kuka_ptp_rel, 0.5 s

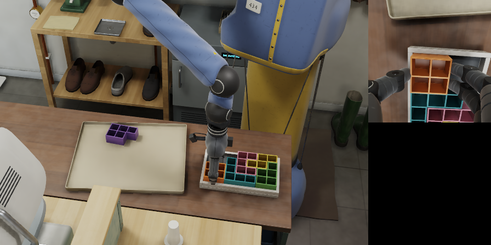R joints 106 8 -113 98 -67 14 -24, 711 114 57, -1 0 -100, -92 -40 1, 62, tips 0 -42 177, 15 43 178, -15 42 178. Torso joints 698. Base. Camera 1671 592 1266, -62 -39 -68, -53 85 1

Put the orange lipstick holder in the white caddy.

PTP_REL {A1 -0.22, A2 -0.02, A3 -0.10, A4 -0.16, A5 0.07, A6 -0.16, A7 -0.14}
GRIP(65.2)
SET_thumb({thumb_x 0.0, thumb_y -15.1, thumb_z 2.3})
SET_index({index_x 0.0, index_y 12.2, index_z 1.3})
SET_middle({middle_x 0.0, middle_y 12.2, middle_z 1.4})
